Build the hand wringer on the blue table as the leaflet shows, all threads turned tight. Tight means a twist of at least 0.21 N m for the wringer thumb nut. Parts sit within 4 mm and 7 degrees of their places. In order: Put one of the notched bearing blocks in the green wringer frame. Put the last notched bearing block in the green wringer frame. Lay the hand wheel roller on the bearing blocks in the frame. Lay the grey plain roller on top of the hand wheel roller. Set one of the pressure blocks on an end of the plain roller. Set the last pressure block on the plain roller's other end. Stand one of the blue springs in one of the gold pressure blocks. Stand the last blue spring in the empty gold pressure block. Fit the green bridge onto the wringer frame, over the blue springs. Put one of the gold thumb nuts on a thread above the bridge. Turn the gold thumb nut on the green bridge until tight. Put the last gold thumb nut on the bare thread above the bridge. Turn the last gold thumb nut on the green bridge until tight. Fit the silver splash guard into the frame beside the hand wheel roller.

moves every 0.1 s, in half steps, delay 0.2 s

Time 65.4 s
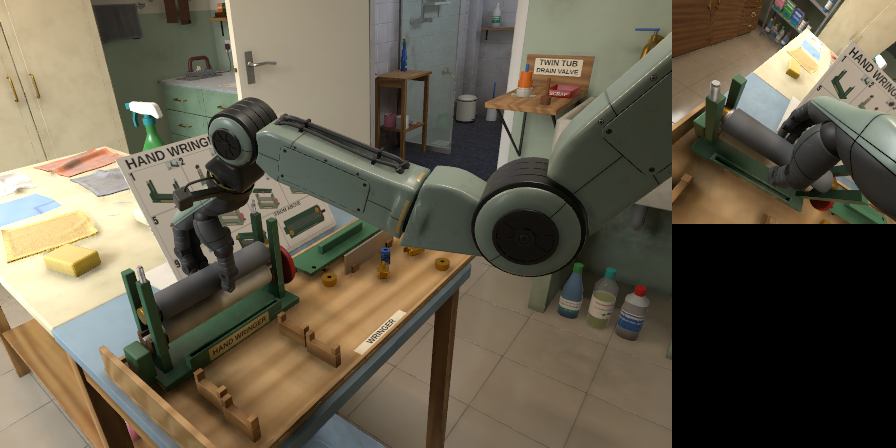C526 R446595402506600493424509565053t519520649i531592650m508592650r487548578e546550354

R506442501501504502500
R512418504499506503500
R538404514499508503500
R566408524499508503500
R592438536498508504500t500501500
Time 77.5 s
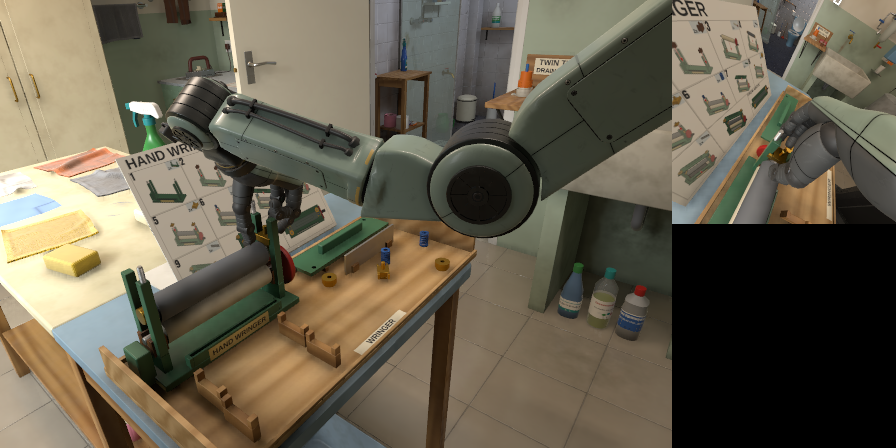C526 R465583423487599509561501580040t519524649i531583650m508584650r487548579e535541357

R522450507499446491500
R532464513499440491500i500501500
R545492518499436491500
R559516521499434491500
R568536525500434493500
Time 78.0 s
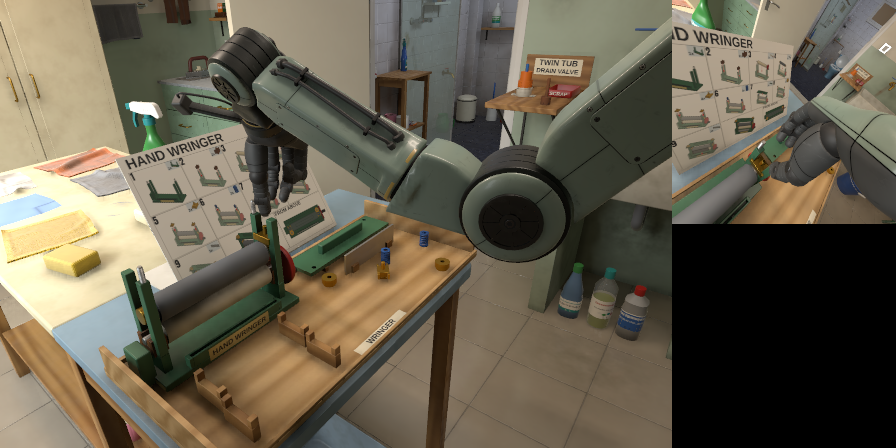C526 R472572426492600503513498599037t520528649i531584650m509584650r487548580e547550356

R573550524500436493500
R572556523502438492500
R565550520503440493500
R560546519504442495500
R554542517506442494500
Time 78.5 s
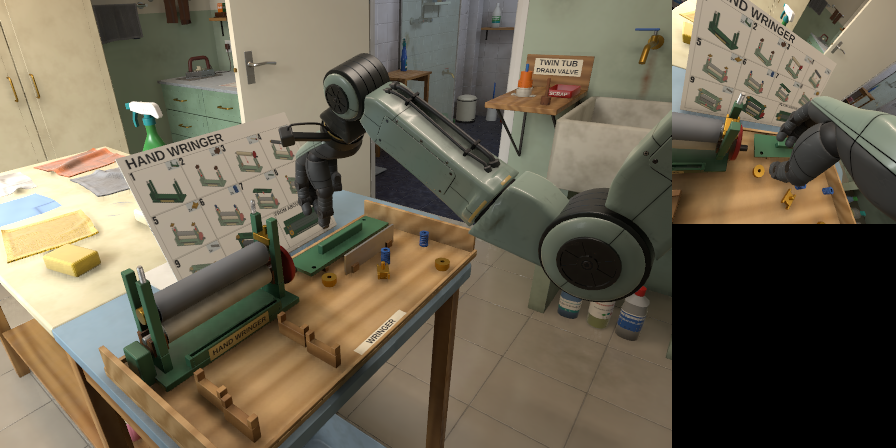C526 R491585432499600501453499588037t520528649i531584650m509584650r487548580e570561355

R550540515506444494500
R549538516507444496500
R548538514507444496500
R546536513507444496500
R546534513507442496500
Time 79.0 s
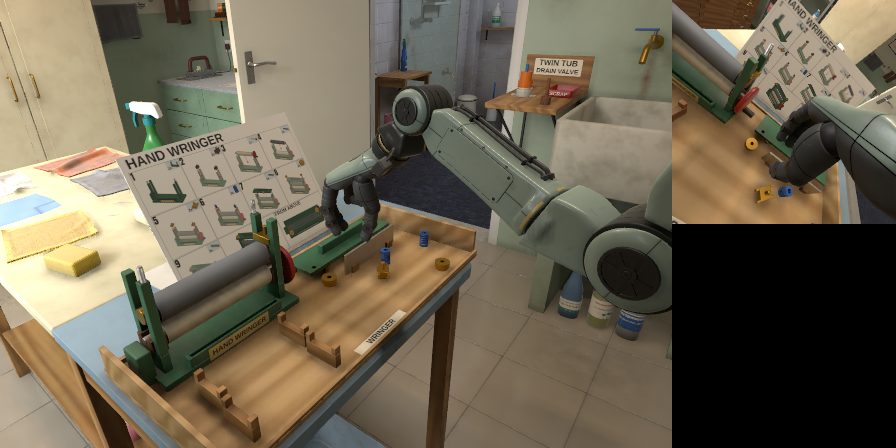C526 R505596437502600507414498551037t520528649i531584650m509584650r487548580e581564355

R548534514507442496500
R540530514507452496500
R527520509505468497500
R517512504502482499500
R508506502499492498500
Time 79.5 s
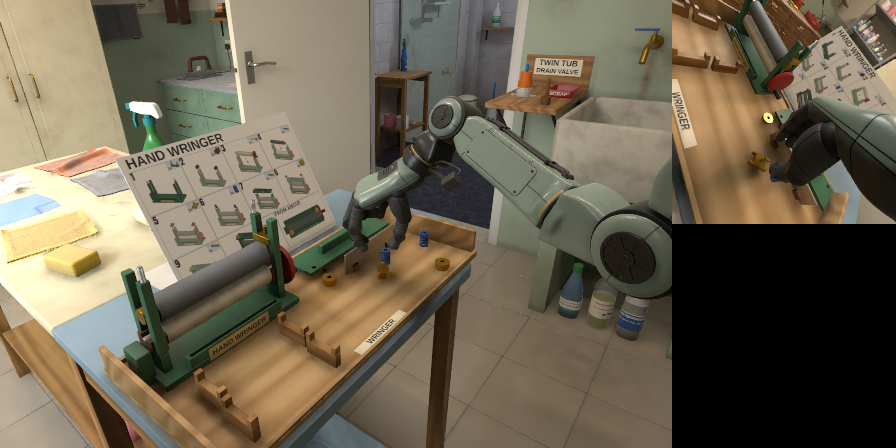C526 R516604440500599514400499506037t520528649i531584650m509584650r487548580e585563360

R503502501499496498500
hold
hold
hold
hold
hold
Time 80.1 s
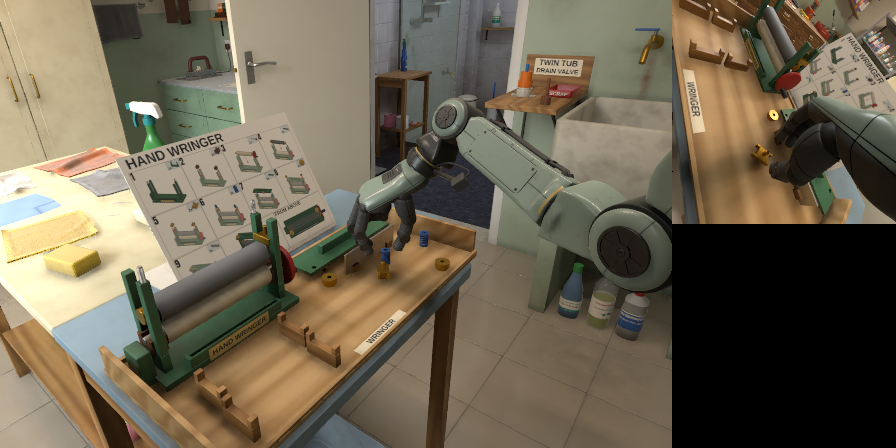C526 R518605440500599513400500502037t520528649i531584650m509584650r487548580e585563361

R501512497
R500526493
R500540488
R500548488
R499542491
R501528497
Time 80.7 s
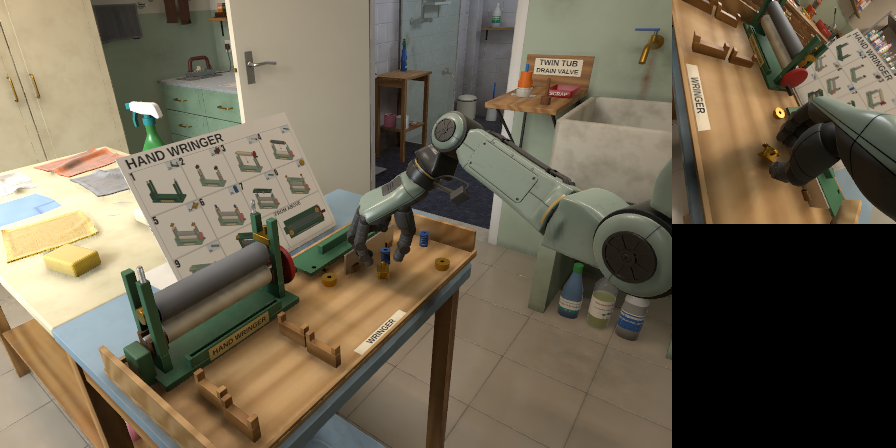C526 R517613439500599513400500502037t520528649i531584650m509584650r487548580e586564359

R500514500
R500506500
hold
hold
hold
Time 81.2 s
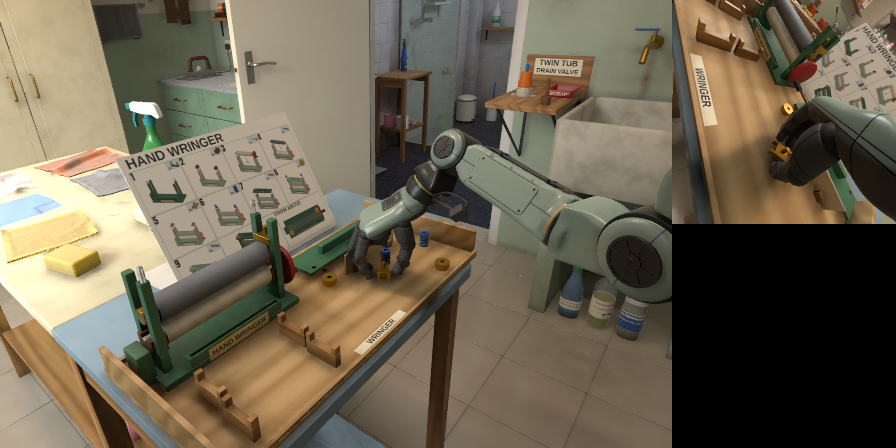C526 R517617438500599513400500502037t520528649i531584650m509584650r487548580e586564358

Rt500505500i500496500m500497500
Rt500508500i500493500m500493500
Rt500511500i500489500m500490500
Rt500505499i500493499m500494500
Ri500493499m500495500
Rt500504498i500497499m499499499
